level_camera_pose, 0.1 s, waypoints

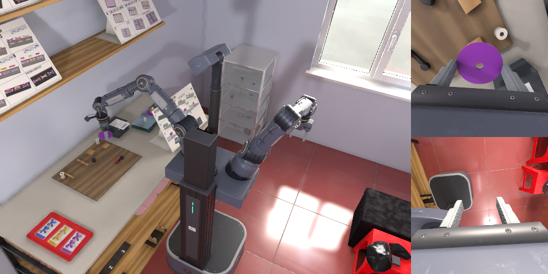R 553 1134 1388, 0 100 0, 89 0 -46, 62. L -575 1334 1602, 0 100 1, -41 -1 91, 84. Base. Camera 1441, 3 64 77, 100 -4 0
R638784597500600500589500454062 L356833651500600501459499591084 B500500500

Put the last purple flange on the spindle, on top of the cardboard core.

L367830664500600501472499596070
